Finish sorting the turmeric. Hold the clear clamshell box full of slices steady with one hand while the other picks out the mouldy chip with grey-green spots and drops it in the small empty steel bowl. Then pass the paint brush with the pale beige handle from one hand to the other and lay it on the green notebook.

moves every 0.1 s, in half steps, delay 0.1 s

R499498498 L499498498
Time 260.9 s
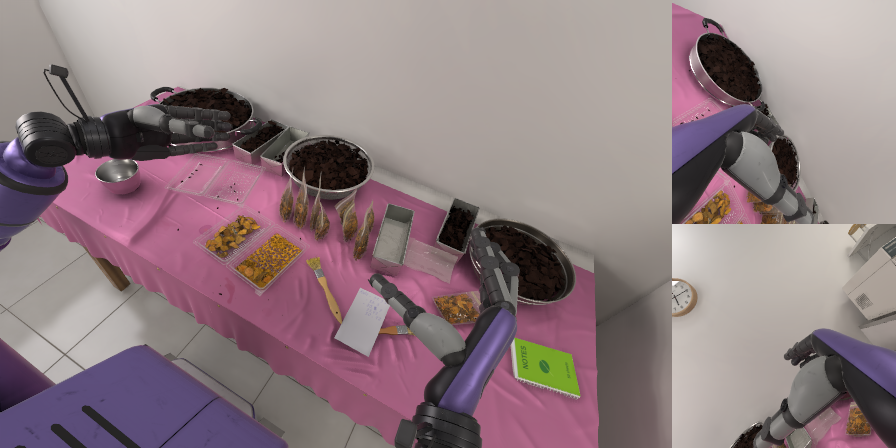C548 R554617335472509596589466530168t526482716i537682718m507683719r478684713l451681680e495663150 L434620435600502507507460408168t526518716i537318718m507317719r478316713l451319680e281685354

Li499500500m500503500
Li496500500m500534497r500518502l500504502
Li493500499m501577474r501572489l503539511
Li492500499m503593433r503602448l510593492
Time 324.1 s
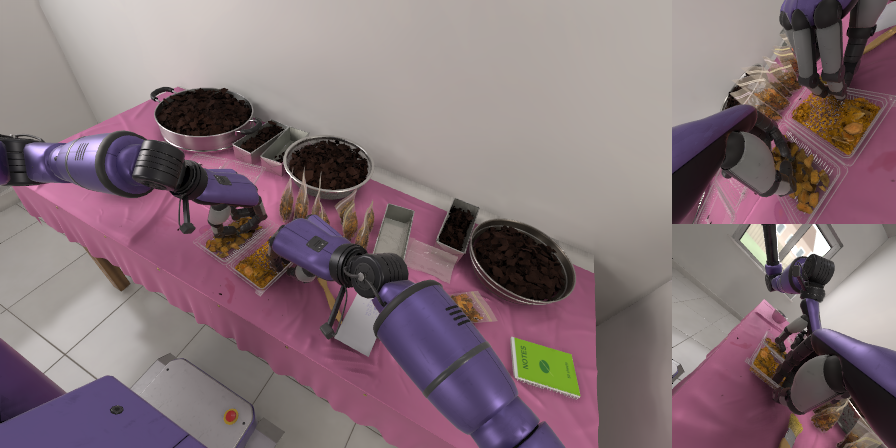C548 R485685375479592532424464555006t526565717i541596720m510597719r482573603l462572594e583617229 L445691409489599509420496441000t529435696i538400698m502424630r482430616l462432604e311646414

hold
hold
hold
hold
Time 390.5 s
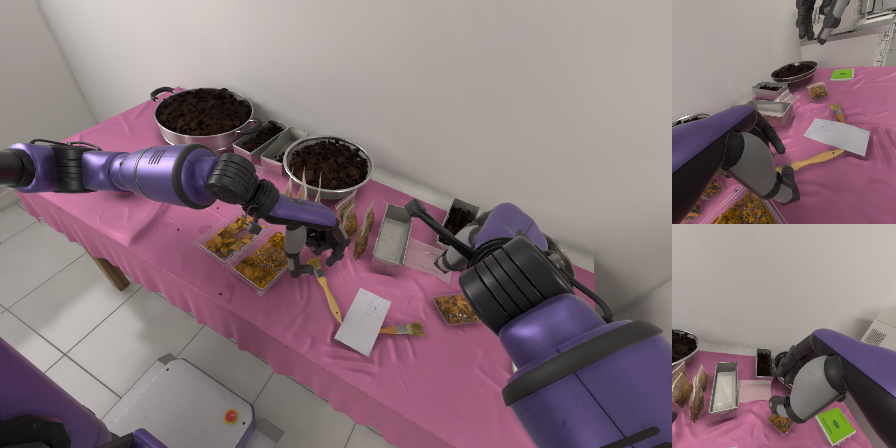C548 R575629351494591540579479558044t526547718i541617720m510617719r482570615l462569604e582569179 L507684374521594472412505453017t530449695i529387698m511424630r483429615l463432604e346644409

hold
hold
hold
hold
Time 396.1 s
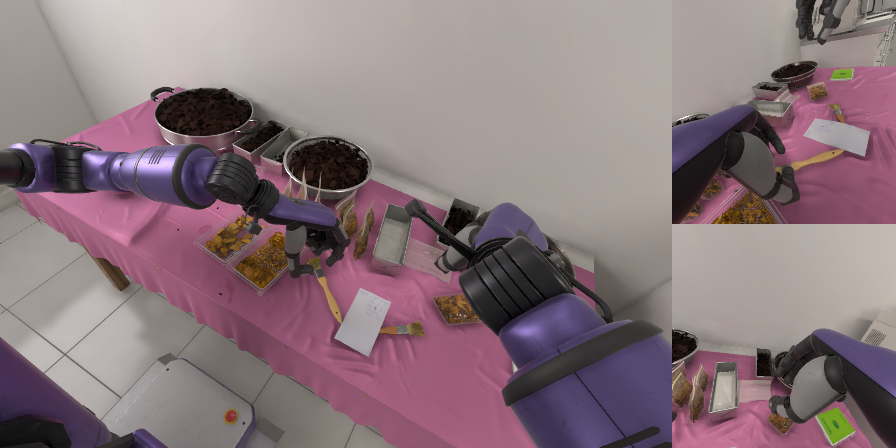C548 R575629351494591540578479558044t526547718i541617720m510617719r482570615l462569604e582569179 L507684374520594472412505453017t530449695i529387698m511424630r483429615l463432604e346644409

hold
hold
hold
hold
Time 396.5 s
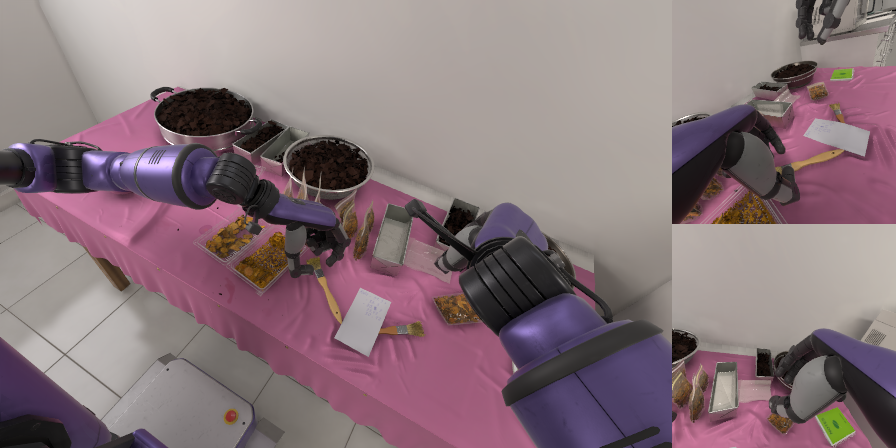C548 R575629351494591540578479558044t526547718i541617720m510617719r482570615l462569604e582569179 L507684374520594472412505453017t530449695i529387698m511424630r483429615l463432604e346644409

hold
hold
hold
hold
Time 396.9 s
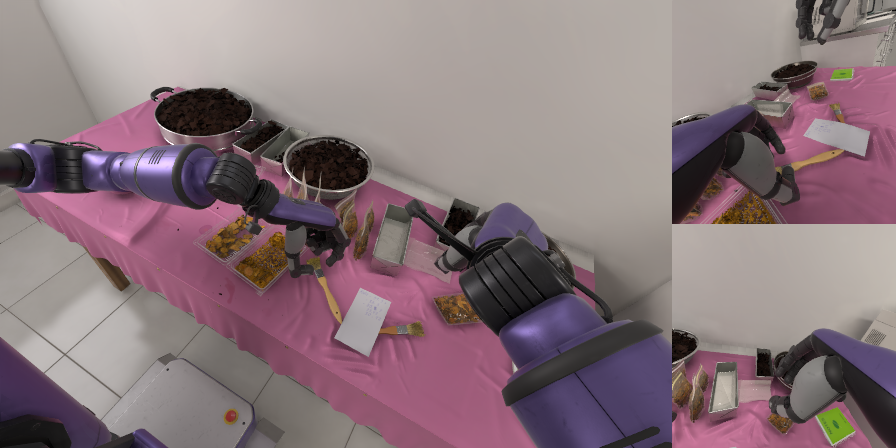C548 R575629351494591540578479558044t526547718i541617720m510617719r482570615l462569604e582569179 L507684374520594472412505453017t530449695i529387698m511424630r483429615l463432604e346644409

hold
hold
hold
hold
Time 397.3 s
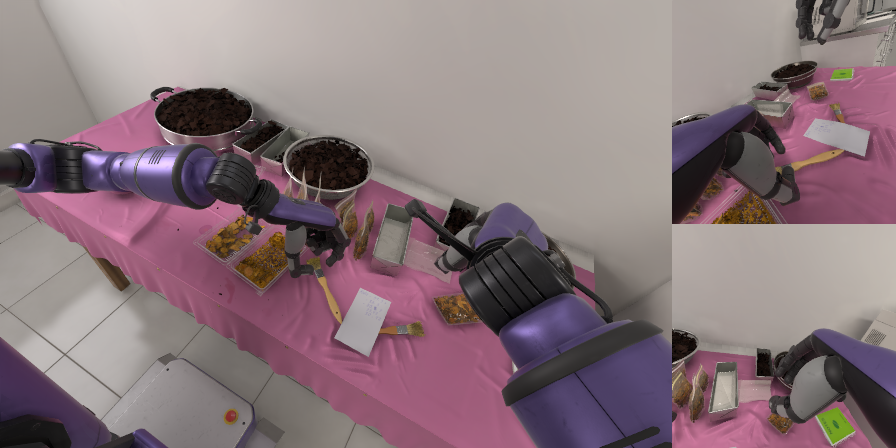C548 R575629351494591540578479558044t526547718i541617720m510617719r482570615l462569604e582569179 L507684374520594472412505453017t530449695i529387698m511424630r483429615l463432604e346644409

hold
hold
hold
hold
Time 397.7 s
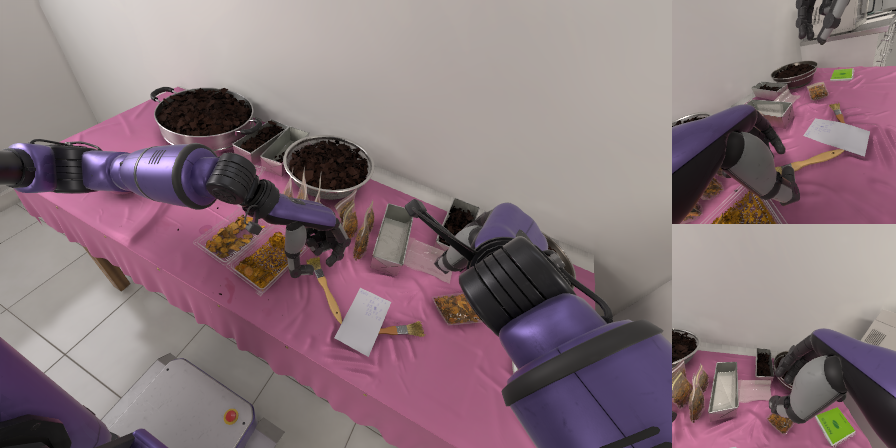C548 R575629351494591540578479558044t526547718i541617720m510617719r482570615l462569604e582569179 L507684374520594472412505453017t530449695i529387698m511424630r483429615l463432604e346644409

hold
hold
hold
hold
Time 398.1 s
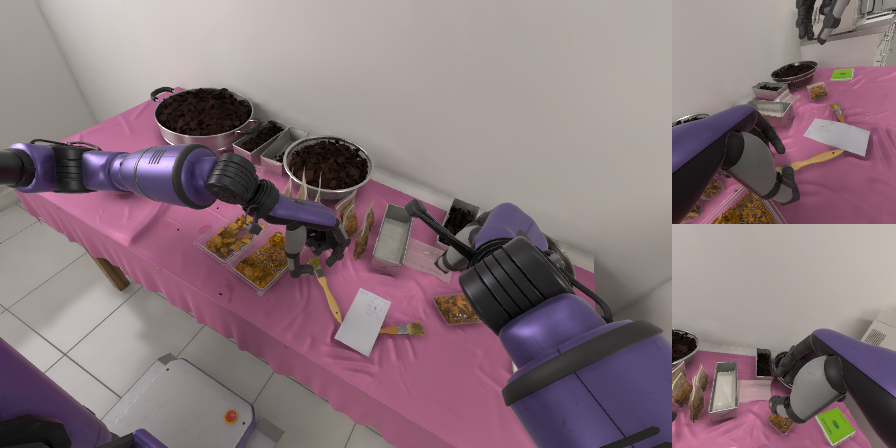C548 R575629351494591540578479558044t526547718i541617720m510617719r482570615l462569604e582569179 L507684374520594472412505453017t530449695i529387698m511424630r483429615l463432604e346644409

hold
hold
hold
hold
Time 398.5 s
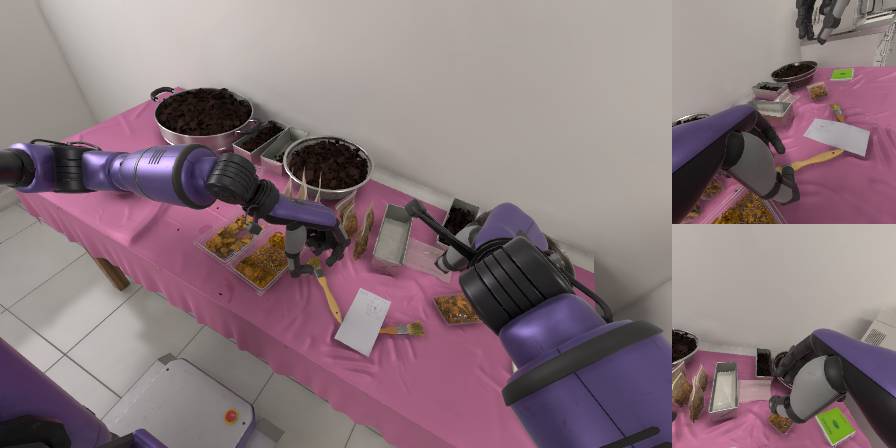C548 R575629351494591540578479558044t526547718i541617720m510617719r482570615l462569604e582569179 L507684374520594472412505453017t530449695i529387698m511424630r483429615l463432604e346644409

hold
hold
hold
hold
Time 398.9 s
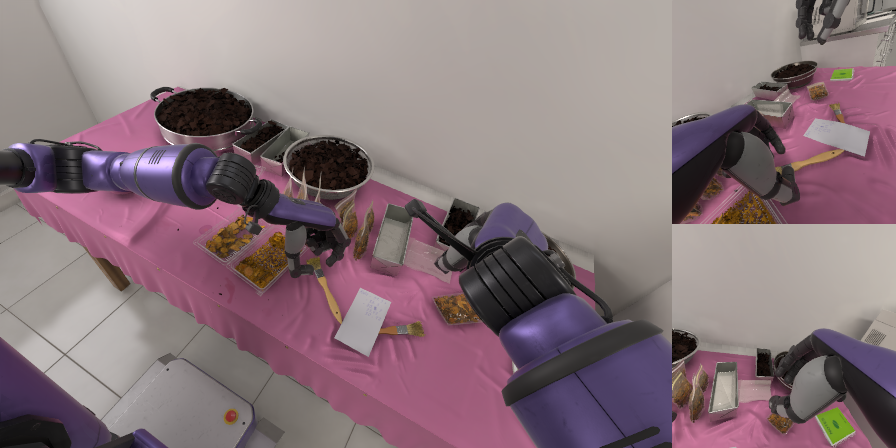C548 R575629351494591540578479558044t526547718i541617720m510617719r482570615l462569604e582569179 L507684374520594472412505453017t530449695i529387698m511424630r483429615l463432604e346644409

hold
hold
hold
hold
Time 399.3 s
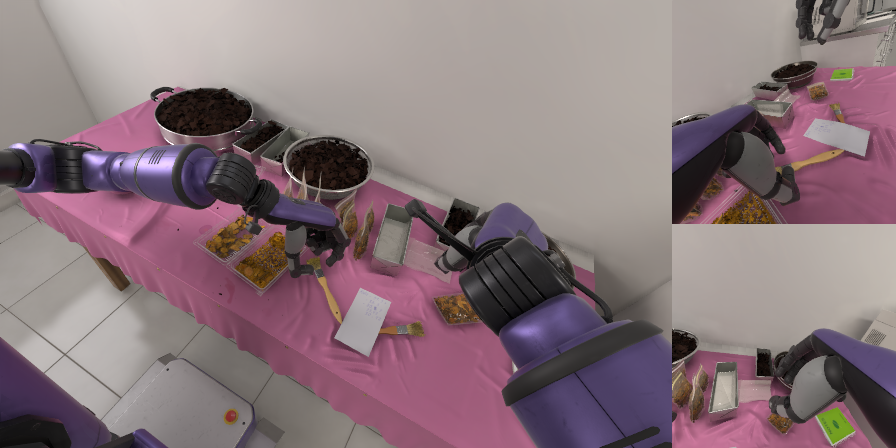C548 R575629351494591540578479558044t526547718i541617720m510617719r482570615l462569604e582569179 L507684374520594472412505453017t530449695i529387698m511424630r483429615l463432604e346644409

hold
hold
hold
hold
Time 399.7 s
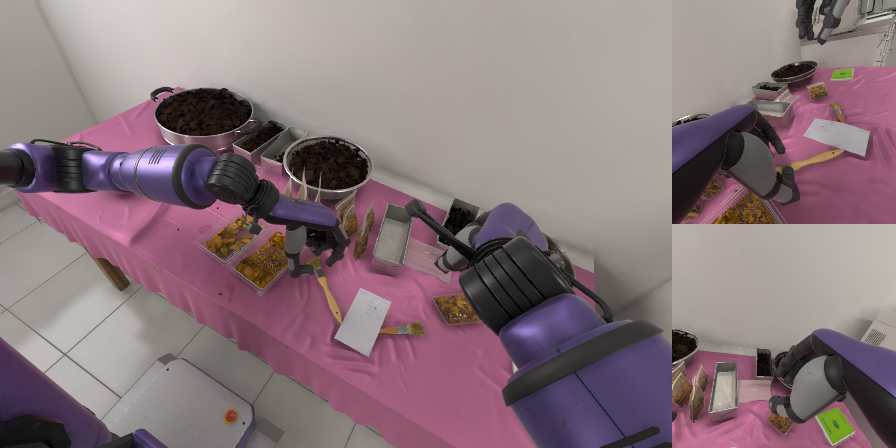C548 R575629351494591540578479558044t526547718i541617720m510617719r482570615l462569604e582569179 L507684374520594472412505453017t530449695i529387698m511424630r483429615l463432604e346644409

hold
hold
hold
hold
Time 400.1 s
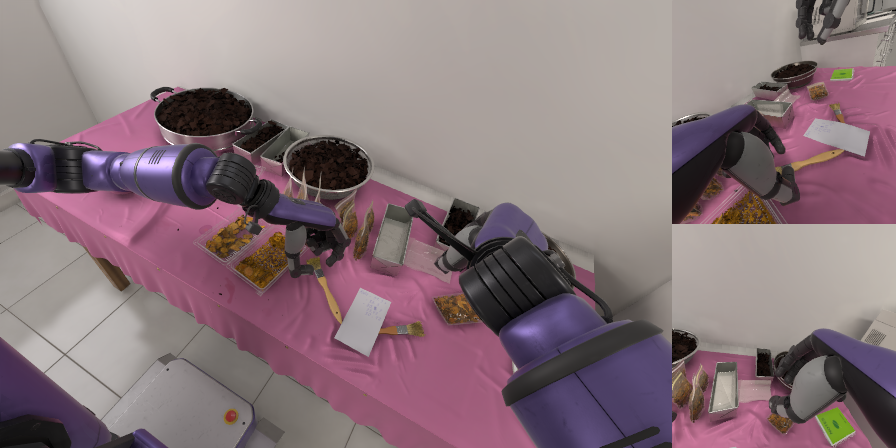C548 R575629351494591540578479558044t526547718i541617720m510617719r482570615l462569604e582569179 L507684374520594472412505453017t530449695i529387698m511424630r483429615l463432604e346644409

hold
hold
hold
hold
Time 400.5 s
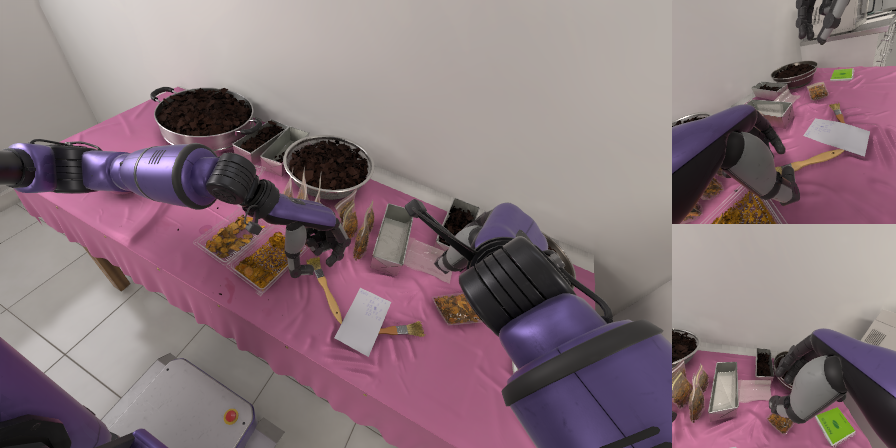C548 R575629351494591540578479558044t526547718i541617720m510617719r482570615l462569604e582569179 L507684374520594472412505453017t530449695i529387698m511424630r483429615l463432604e346644409

hold
hold
hold
hold
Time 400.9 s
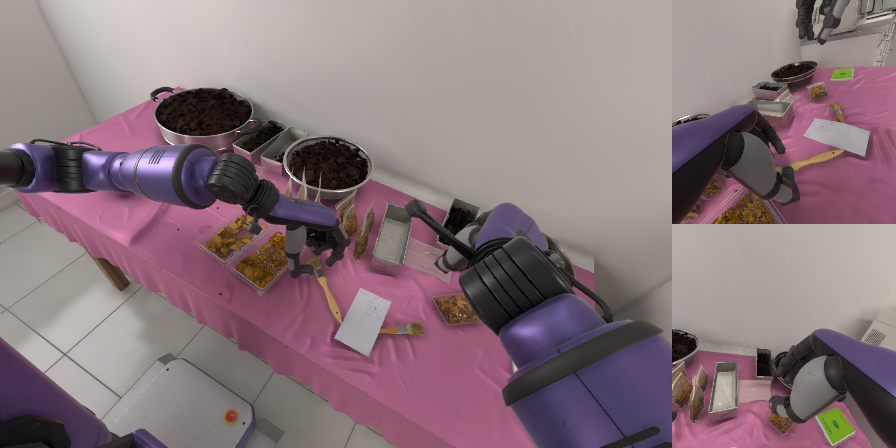C548 R575629351494591540578479558044t526547718i541617720m510617719r482570615l462569604e582569179 L507684374520594472412505453017t530449695i529387698m511424630r483429615l463432604e346644409

hold
hold
hold
hold
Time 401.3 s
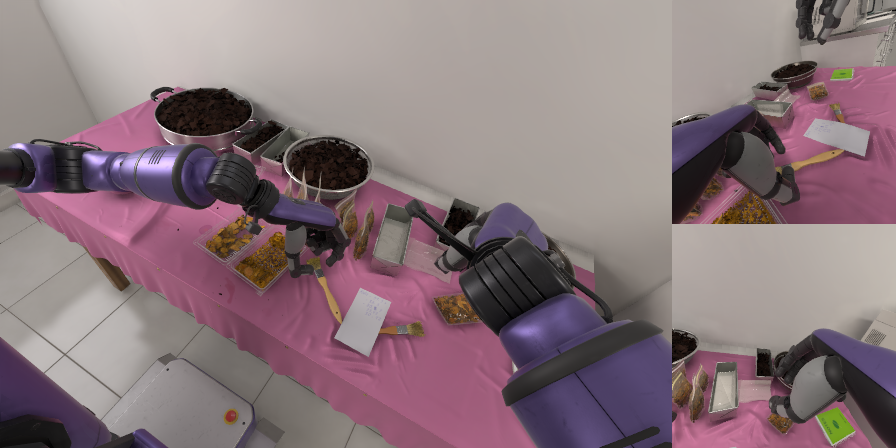C548 R575629351494591540578479558044t526547718i541617720m510617719r482570615l462569604e582569179 L507684374520594472412505453017t530449695i529387698m511424630r483429615l463432604e346644409

hold
hold
hold
hold
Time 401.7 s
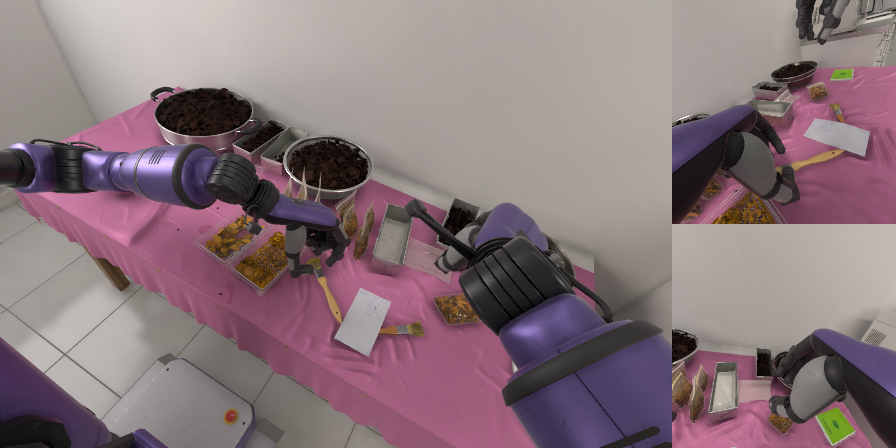C548 R575629351494591540578479558044t526547718i541617720m510617719r482570615l462569604e582569179 L507684374520594472412505453017t530449695i529387698m511424630r483429615l463432604e346644409

hold
hold
hold
hold
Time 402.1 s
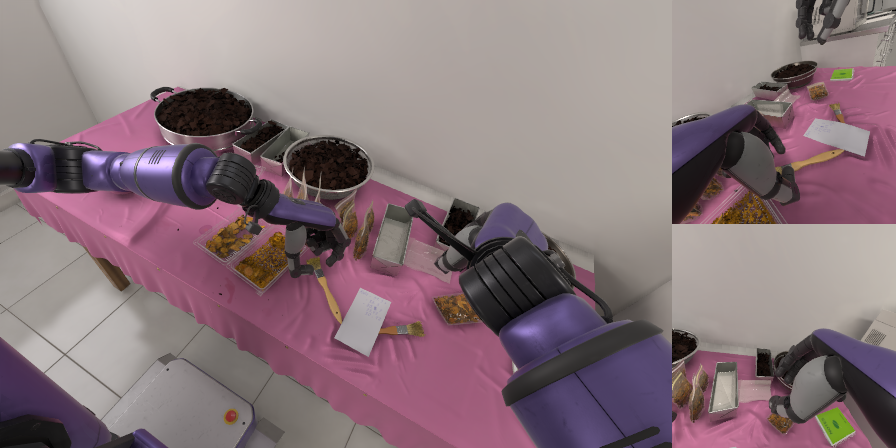C548 R575629351494591540578479558044t526547718i541617720m510617719r482570615l462569604e582569179 L507684374520594472412505453017t530449695i529387698m511424630r483429615l463432604e346644409

hold
hold
hold
hold
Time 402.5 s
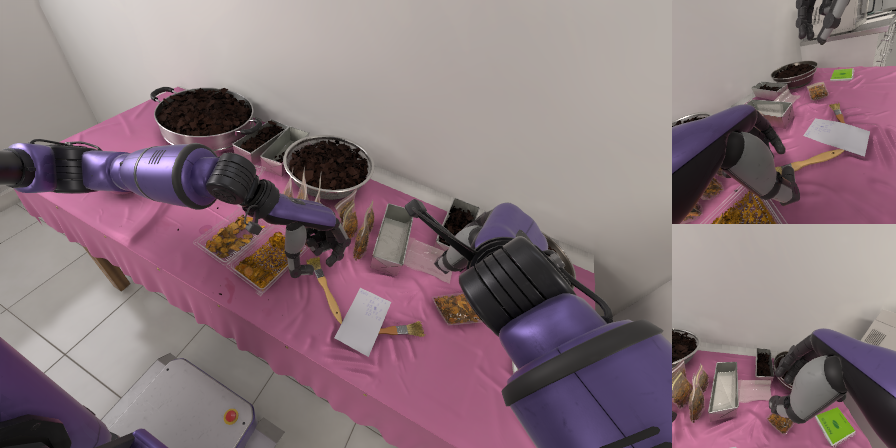C548 R575629351494591540578479558044t526547718i541617720m510617719r482570615l462569604e582569179 L507684374520594472412505453017t530449695i529387698m511424630r483429615l463432604e346644409

hold
L497512499
L498526501
L498536501500502500500
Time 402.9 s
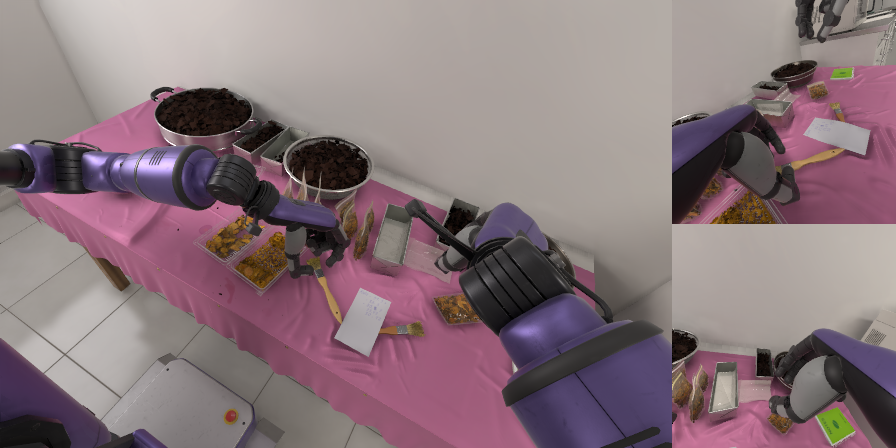C548 R575629351494591540578479558044t526547718i541617720m510617719r482570615l462569604e582569179 L507686374520594472412505453017t530449695i529387698m511424630r483429615l463432604e345645409

L499534503
L498528501
L497518499
hold
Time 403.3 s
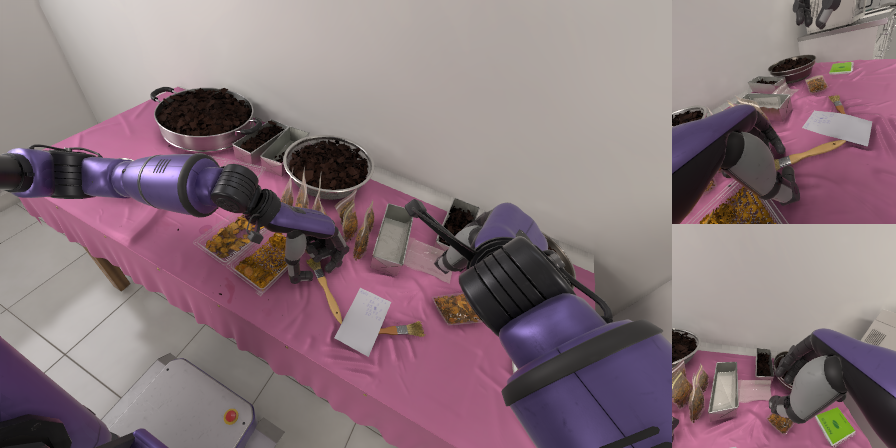C548 R575629351494591540578479558044t526547718i541617720m510617719r482570615l462569604e582569179 L507693375520594471411505455017t530449695i529387698m511424630r483429615l463432604e344647407

L497500499
hold
Lt499496501i500505500
hold
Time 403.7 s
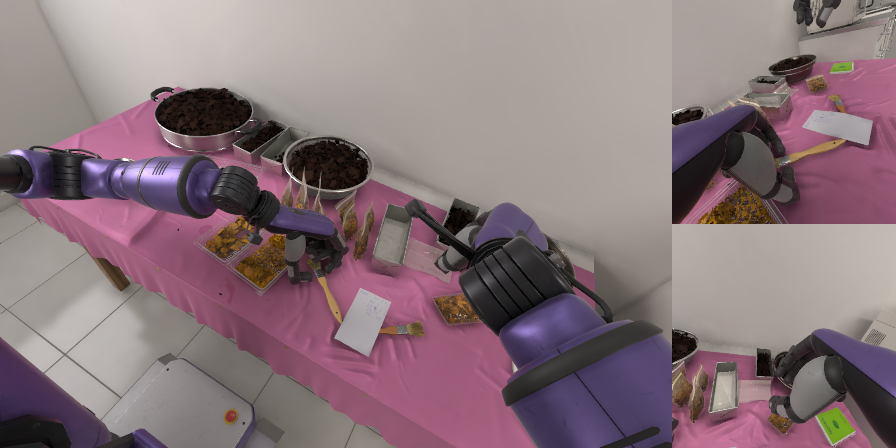C548 R575629351494591540578479558044t526547718i541617720m510617719r482570615l462569604e582569179 L507694375520594471411505454016t530448695i529387698m511424630r483429615l463432604e343648407

Lt500496501i501506500
Lt500497500i501506500
Li501506500
Lt499498500i500506500
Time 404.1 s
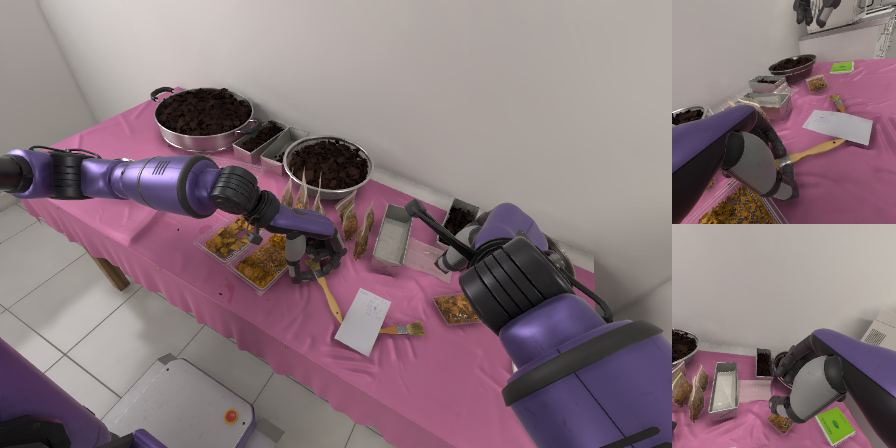C548 R575629351494591540578479558044t526547718i541617720m510617719r482570615l462569604e582569179 L507694375520594471411505454008t530444696i531394699m511424630r483429615l463432604e344648407

Lt499497500i500506499
Lt499497500i500501499
Lt500499499i501503498
Lt500496498i501507497m500499496r500500496l500499496
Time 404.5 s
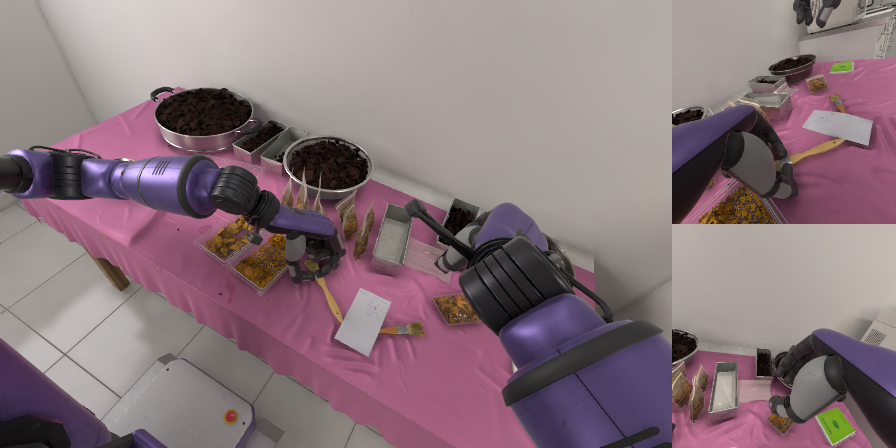C548 R575629351494591540578479558044t526547718i541617720m510617719r482570615l462569604e582569179 L507694375520594471411505454005t530442696i531397699m511424630r483429615l463432604e344648407

Lt500493497i501510496m500501494r500500495l501499495
Lt500492498i501510496m500501494r500500495
Lm500500494r500500495l501499496
Lm500500494r500499495l501499496
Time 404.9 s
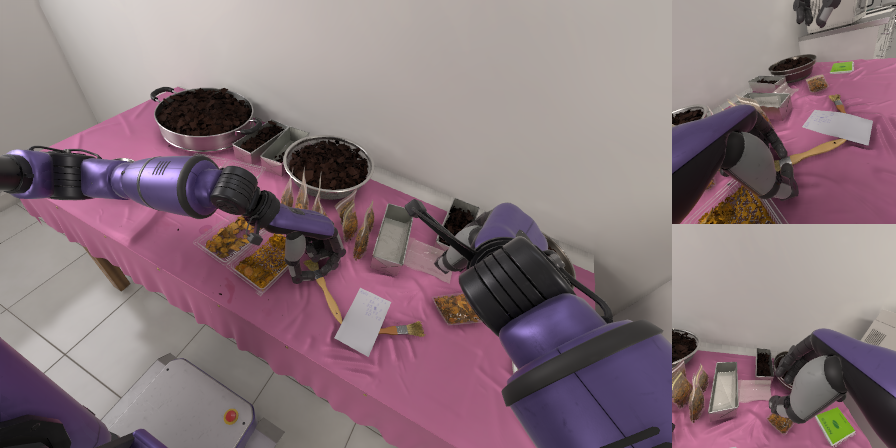C548 R575629351494591540578479558044t526547718i541617720m510617719r482570615l462569604e582569179 L507694375520594471411505454004t530442695i531400697m511425623r483429610l463431599e344648407

Lt501491497m500500495r500499495l501499496
Li502509497m500500495r500499495l501499496
Lm500500495r500499495l500499496
Lm500500495r499499495l500499496
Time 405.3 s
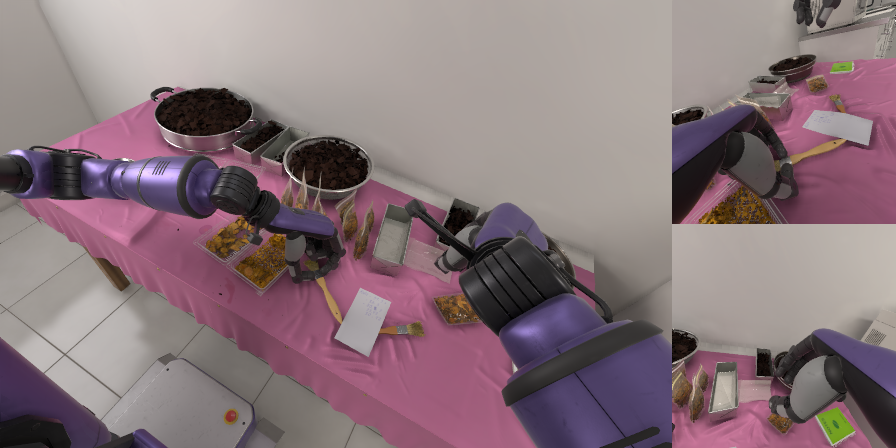C548 R575629351494591540578479558044t526547718i541617720m510617719r482570615l462569604e582569179 L507694375520594471411505454004t530442696i531400698m512424616r483429604l463429594e344648407

Li501510496m500499496r499499496l500499496
Lt500490497m500498497r499498497l500499497
L499498498
L498494501m500498498r500497499l500499499e502490506
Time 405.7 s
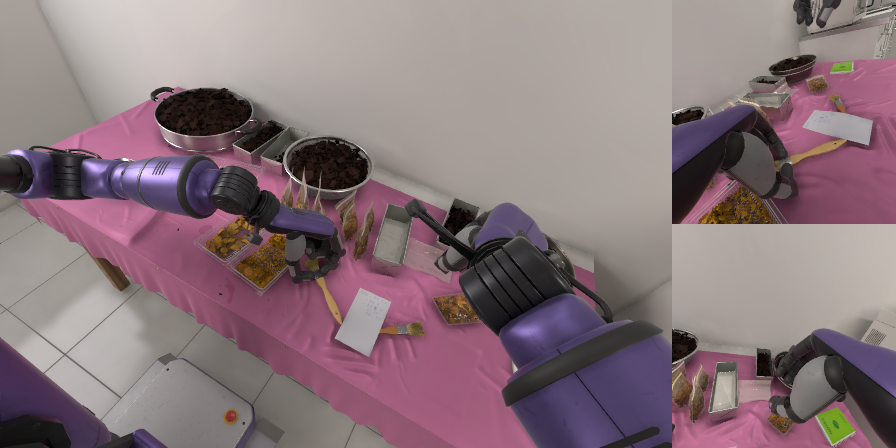C548 R575629351494591540578479558044t526547718i541617720m510617719r482570615l462569604e582569179 L507694375520594471411505454004t530442696i531400698m512423611r482427599l462427589e344648407

L497486503e504488509
L496474506t501491497i502509496e504486509
L495460504e507482512
L501442504t501492498i501507497r499499499e515474516
